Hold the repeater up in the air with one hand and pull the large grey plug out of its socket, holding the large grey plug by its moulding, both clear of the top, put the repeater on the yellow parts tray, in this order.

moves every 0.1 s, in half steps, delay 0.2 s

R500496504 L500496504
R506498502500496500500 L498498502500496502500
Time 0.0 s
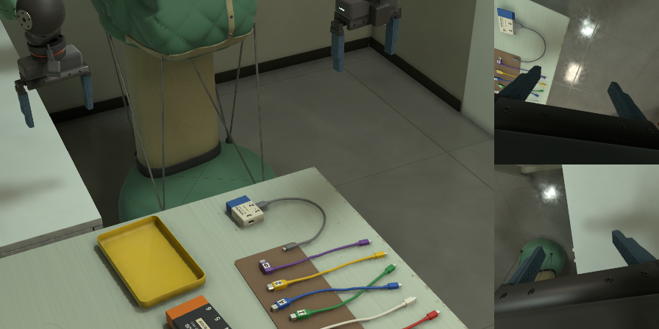C534 R404701595500600500415500448110e304628672 L550675592500600500585500552110e597644708

R516500497498492498500 L492504500500492504500
R532506490498484494500 L486512497500484506500
R545510485498476492500 L478518495503478510500
R557514483497472490500 L472522494503472512500
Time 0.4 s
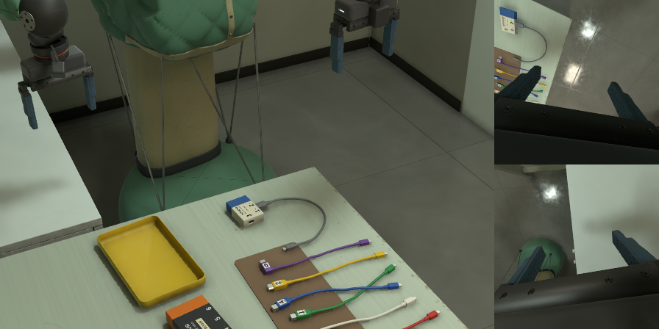C534 R406702594501600499417501444110e305629671 L549676592498600500583501556110e597645708

R565514480497468488500 L469524492503468514500
R567514478497466488500 L469522492503466514500
R569514478497466488500 L467524492503466514500
R567514480495468486500 L467524490503468514500
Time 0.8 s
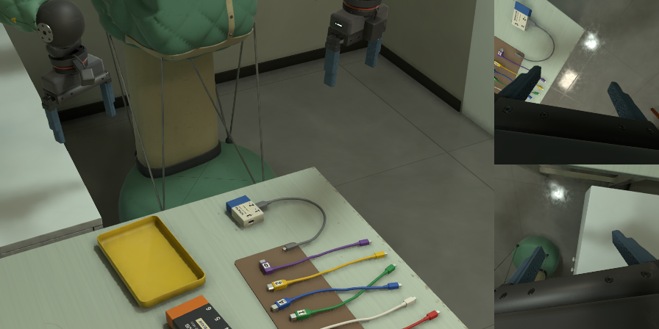C534 R419706589509600499432505427110e311629663 L543681589489599501568507573110e595649705

R569516480495466486500 L465524490503468514500
R567516480497466488500 L467522490503468514500
R567514478497466488500 L469524490503466514500
R567514480495466486500 L469524490503466514500
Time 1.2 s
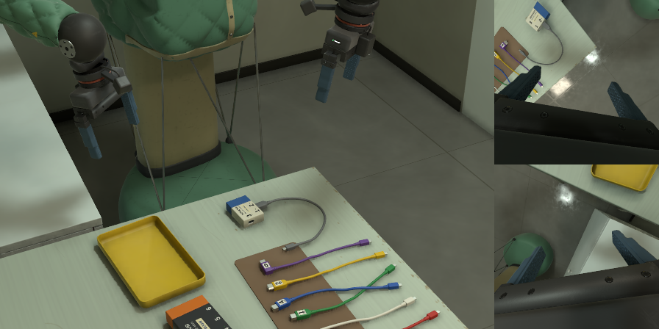C534 R433710584517599500453508412110e320627655 L535687587479598500547510587110e594654703

R567514480495466486484 L467522492503468514460
R569514480497466488500 L467522492501468514460
R567514480497468488500 L469522490501466514460
R567514480497468486500 L471524488503466514460
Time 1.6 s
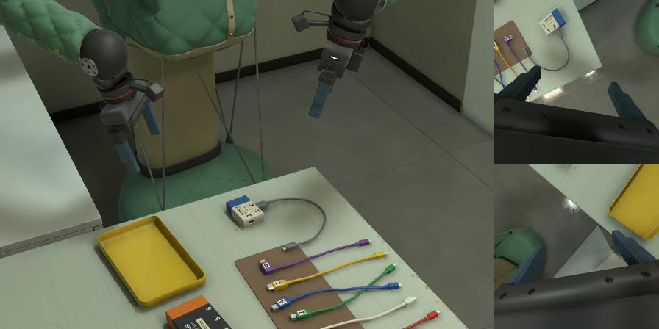C534 R448714578525597504477510403108e330626646 L528693584470595496523511597110e594660702

R567514480497466486500 L469524488503468514460
R567514480495466488500 L467522488503468514474
R565514480495466488500 L469522490503466516500
R565512480495466488500 L469522490501466516500
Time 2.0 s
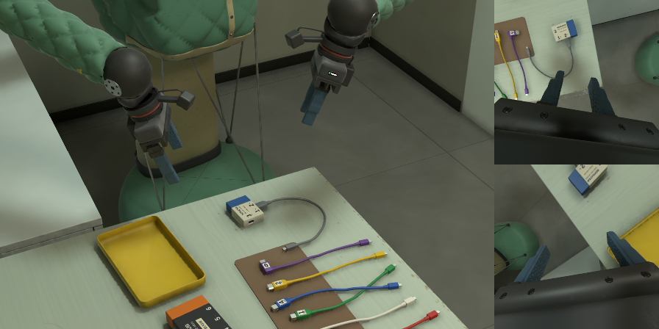C534 R462718573532594509503509400094e342628637 L521699581462592490497510599036e594665701

R567514482497466488500 L471522488501466514500e491524490
R565514482497468488500 L469522488503468514500
R561514483497470488500 L471522490503470514500
R551512485497474490500 L475520491503474512500
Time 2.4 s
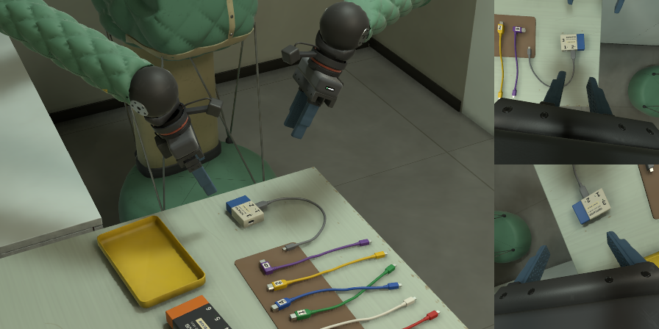C534 R476722568536592516529505404094e353632629 L515704578456588481471506596036e595670702

R545508489497478490500 L480512493500476508500
R532504492498484492500 L486508495500482506500
R524502495498488496500 L490504499500488506500
R514500499498492498500 L494502500500494504500
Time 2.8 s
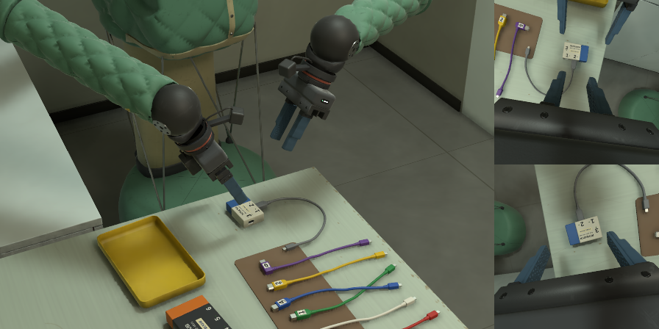C534 R487725565539589522546501411094e364637622 L510709575454585474453502588036e595673701

hold
R500496502
hold
hold
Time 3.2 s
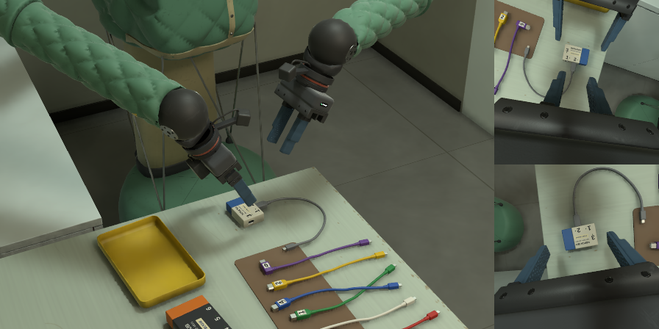C534 R489725564539589523551500414094e367639621 L509710575453584473450500587036e595674701

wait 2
R500492504 L500494504
R498492506
L500494504
hold
L500496504
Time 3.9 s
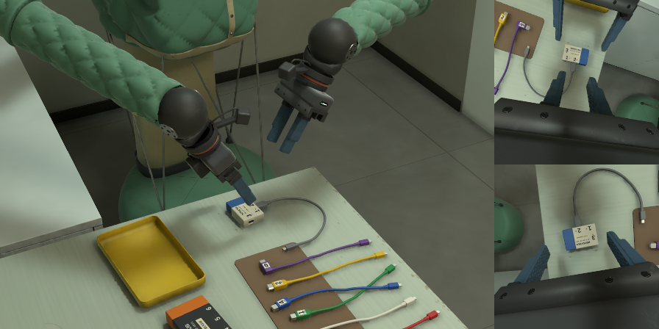C534 R489725564539589523550500414094e367639621 L509710575453584473450500587036e595674701

hold
R504506502
R508518502
R510534503
R512546503500502500500e539522484
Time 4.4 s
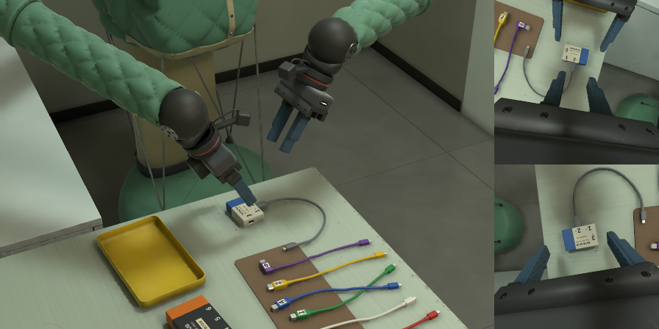C534 R490726564539589523551500414094e367639621 L509709575453584473450500587036e595674701

R514546505e545508487
R512536507e541508488
R508526508e533516486
R504522506
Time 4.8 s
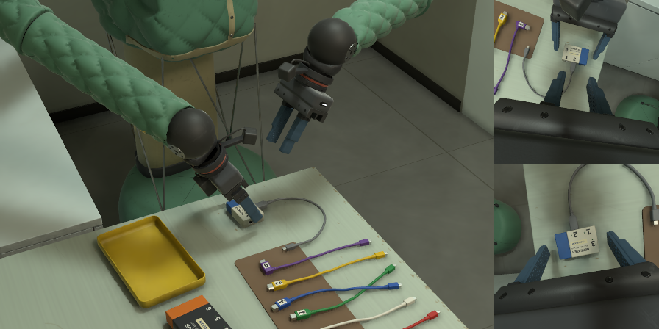C534 R492736564539589523550500413094e372640619 L509710575453584473450500587036e595674701

R502510504
hold
hold
R500496502500500500460
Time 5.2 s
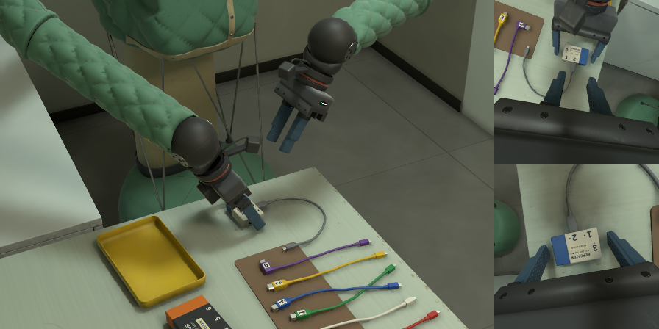C534 R493741565539589523550500413094e374641618 L509710575453584473450500587036e595674701

R500496502500500500460
R500496502500500500460
hold
hold
hold
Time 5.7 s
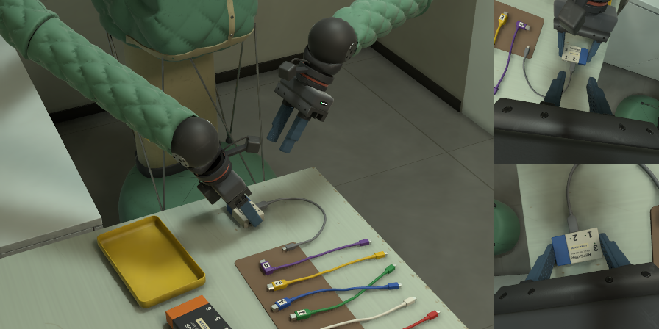C534 R493740565539589523550500413069e374641618 L509710575453584473450500587036e595674701

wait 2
R498482502 L498496500
R496464500 L494498496
R494440500 L490500495
R494426500 L488500493
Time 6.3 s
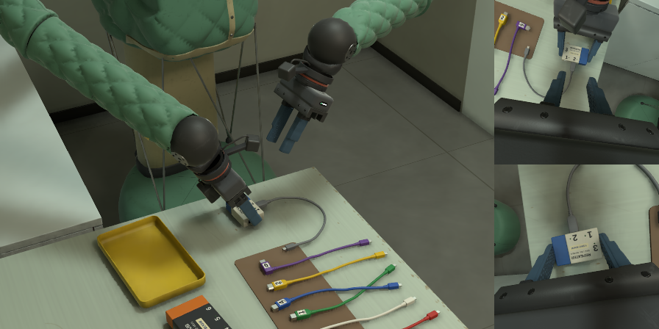C534 R493739565540589523550500413069e374641618 L508710575453584473450500587036e595674701

R494426498 L490500493
R494436498 L490500495
R496454500 L492500494
R498466500 L494500496
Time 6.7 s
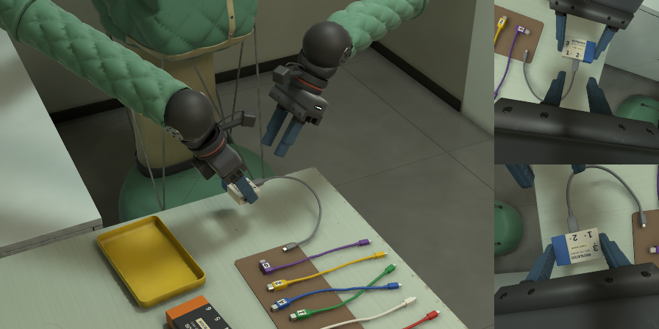C534 R492725564540589523550500413069e371636621 L506710573453584473450500587036e592674699

R498480502 L498498500
hold
hold
hold
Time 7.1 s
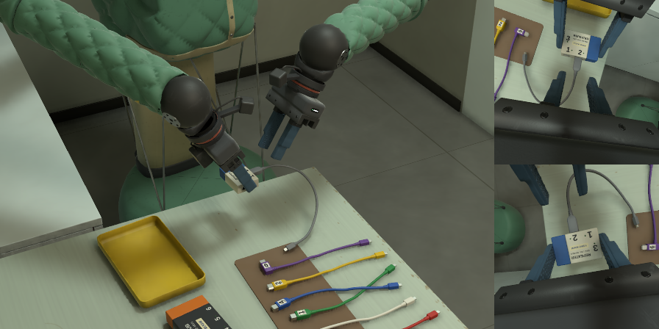C534 R491719564539589523550500413069e369633622 L505711572453584473450500587036e591675698

hold
R500496502
L500496502
L492504498
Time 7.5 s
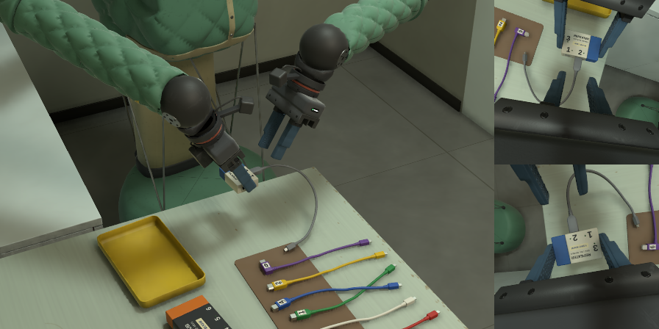C534 R491719564539589523550500413069e369633622 L505711572453584473450500587036e591675698

L484516493
L477526487
L475528485498500502500
L477526489
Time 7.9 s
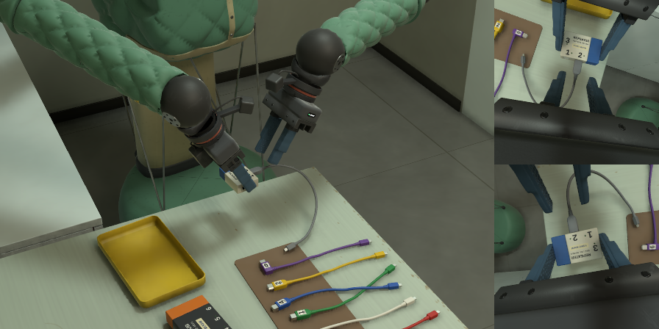C534 R491719564539589523550500413069e369633622 L502714570453584473450500587036e589676697

L486520495
L492510498
hold
hold
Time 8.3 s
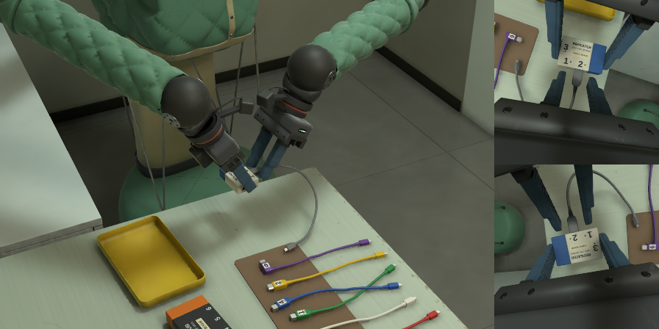C534 R491719564539589523550500413069e369633622 L498719568452583472450500587036e586679695

L498496504500500500464
hold
hold
hold
hold
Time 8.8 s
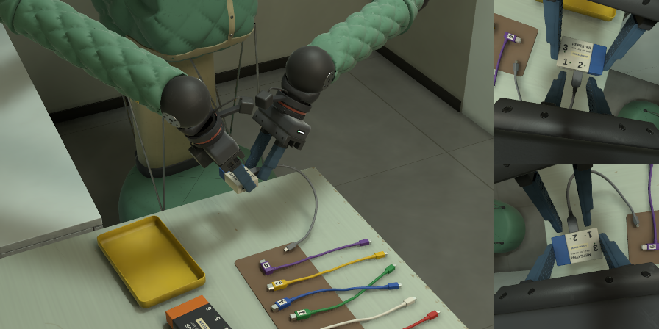C534 R491719564539589523550500413069e369633622 L498720568452583472450500587023e585680694

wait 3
L506496506
L513496509
L519496511
L523496513
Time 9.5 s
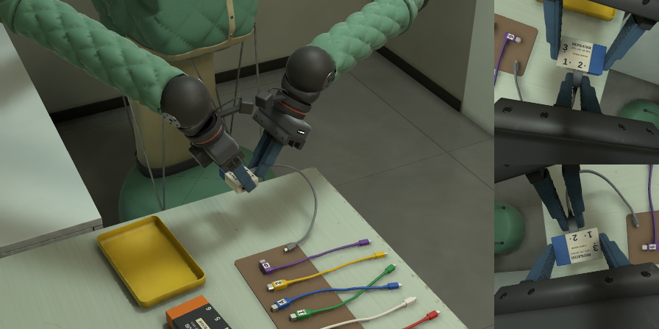C534 R491719564540589523550500413069e369633622 L498719568452583472450500587013e586680695

L525496515
L523496515
L511496511
hold
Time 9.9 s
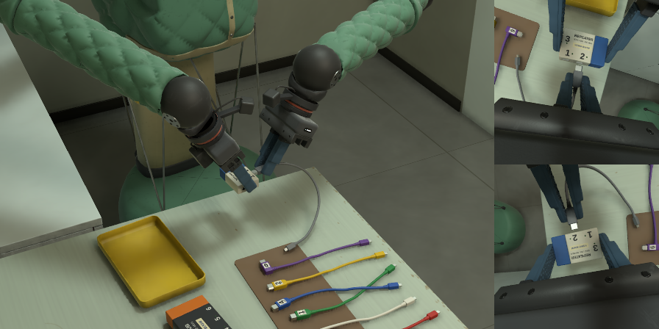C534 R491719564540589523550500413069e369634622 L502720570452583472450500587013e589680697

hold
hold
hold
R490498493 L500502502
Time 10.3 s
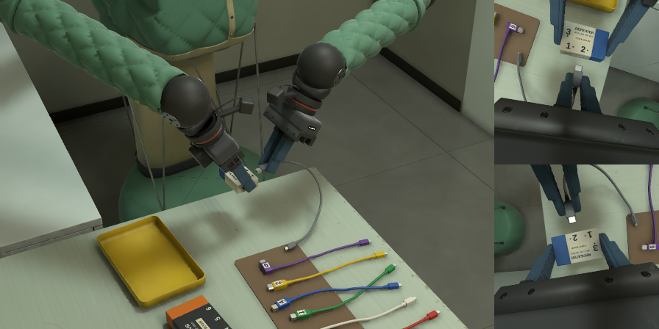C534 R491719564539589523550500413069e369634622 L503720571452583472450500587013e590680697

R475498481 L500510502
R456502466 L498518500e485514491
R441504455e496522494 L496524500
R431506446 L494532498
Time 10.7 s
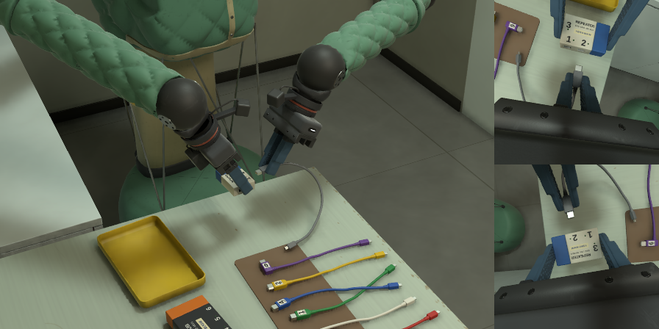C534 R488719561539589523550500413069e368634622 L503721570452583473450500587013e590681697

R425506440500500498500 L494540500
R423514440 L494540500500500498500
R425516440 L494538498
R431520444 L496530500
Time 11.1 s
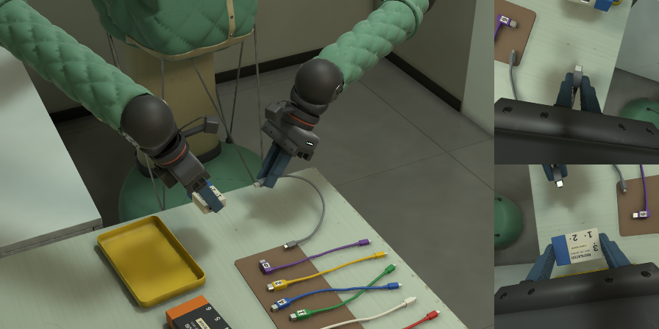C534 R474722550540589523550500413069e363639623 L502728570452583473450500587013e589683697

R435522448 L498526500
R446522457 L498520500
R456522468500500500500e521530485 L498518502
R469516478e527518486 L498514502
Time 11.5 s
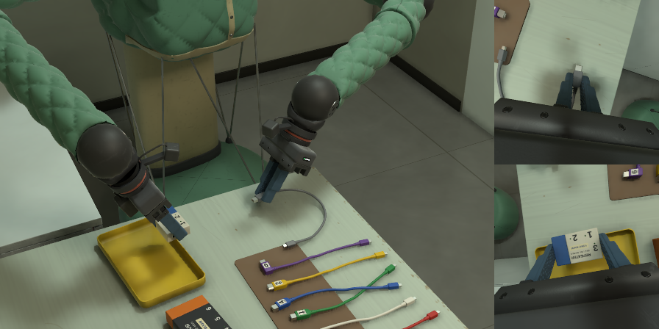C534 R459727537540588523550500413069e360645622 L501736569453584473450500587013e587687696

R479510487e529512486 L500508502
R490502495e525512489 L500504502
Re523512489
R500496502
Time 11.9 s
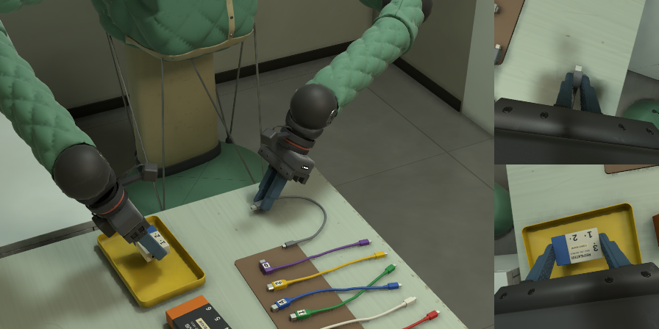C534 R451731532541588524550500413069e360647621 L500740569453584473450500587013e587689696

hold
R500498502 L500496502500500500523
R500506502e525514489
R500516502500502498500e529512486
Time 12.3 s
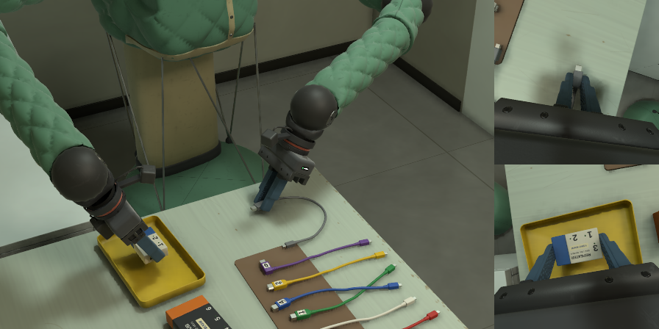C534 R451732531541588524550500413069e361646621 L500740569453584473450500587013e587689696

R500522502e535510484
R500524502500500500500e537512484
R500520502e537512484
R498514504500500500513e531512486
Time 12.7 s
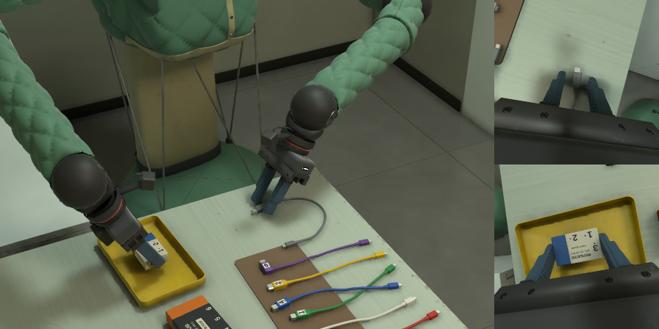C534 R451736531542588524549500413069e362646621 L500740569453584473450500587036e587689696

R498506504
hold
hold
hold
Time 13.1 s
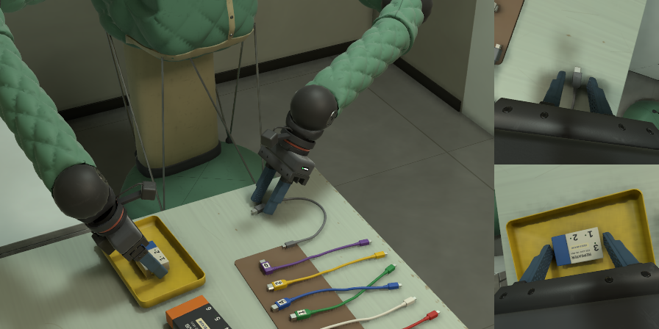C534 R451740531541588524550500413082e364645620 L500740569453584473450500587036e587689696

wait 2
R500482502 L502484504
R500466502 L506468506
R496446502 L511448509
R492430500 L513434511
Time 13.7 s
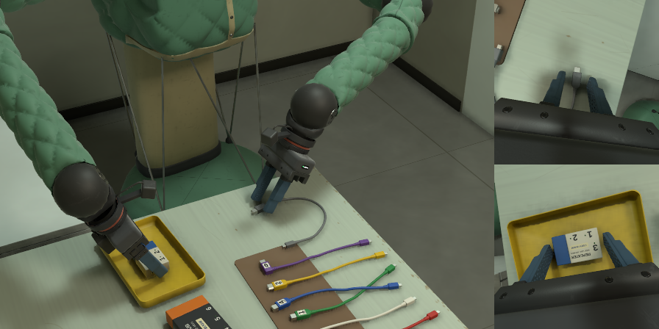C534 R451738531541588524550500413082e364645620 L500739569453584473450500587036e587689696

R490422497 L513424511
R488424495 L511426509
R488434495e520488497 L510436507
R488448497 L508448508
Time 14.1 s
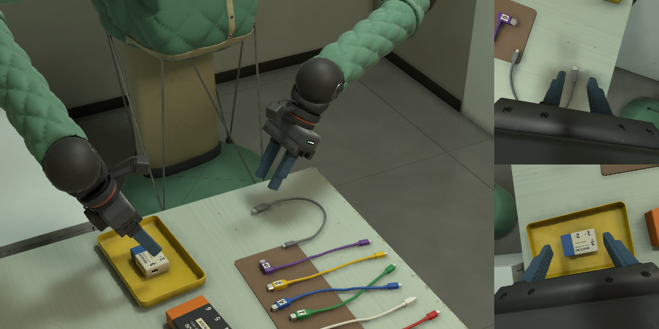C534 R449724530542588523550500413082e362640622 L503725571453584472450500587036e590683697

R492458498 L506458508
R494470500 L506470506
R498482500
hold
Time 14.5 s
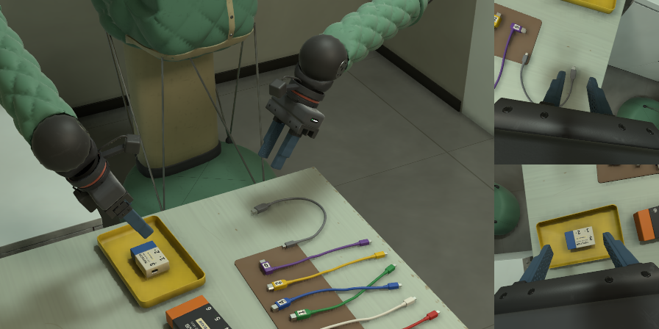C534 R447714529541588524550500413082e361636624 L504715572453584473450500587036e591677698

hold
hold
hold
L500494504
hold
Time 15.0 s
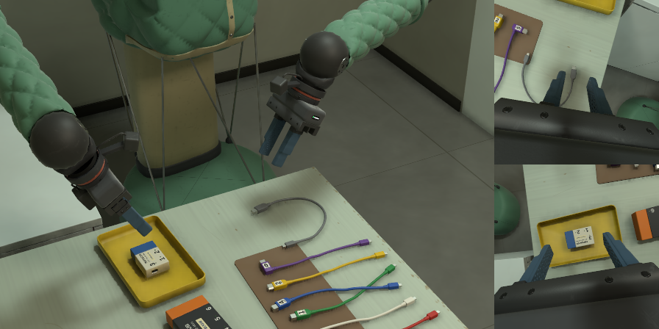C534 R447714528541588524550500413082e361636624 L505715571453584473450500587036e591676698

L500494504
R500496504
hold
R500494504
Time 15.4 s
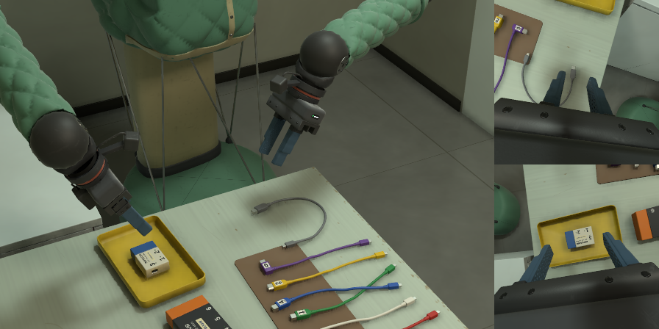C534 R447713529541588524550500413082e361636624 L505714572453584473450500587036e591676698

hold
hold
hold
hold
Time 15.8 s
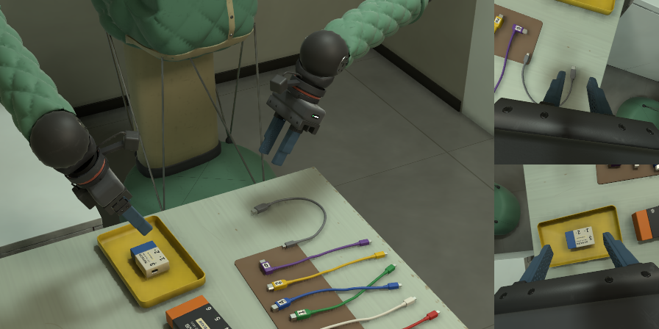C534 R447713529541588524550500413082e361636624 L505714572453584473450500587036e591676699

hold
hold
hold
hold
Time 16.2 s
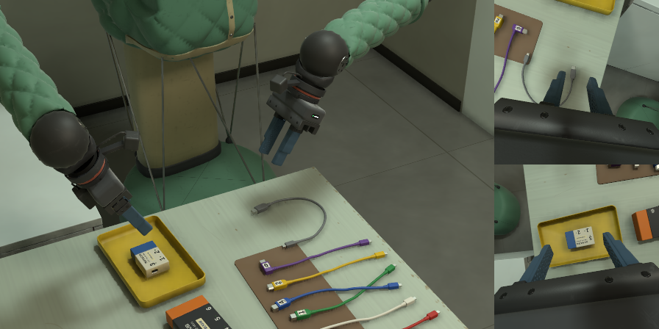C534 R447713529541588524550500413082e361636624 L505714572453584473450500587036e591676699

done
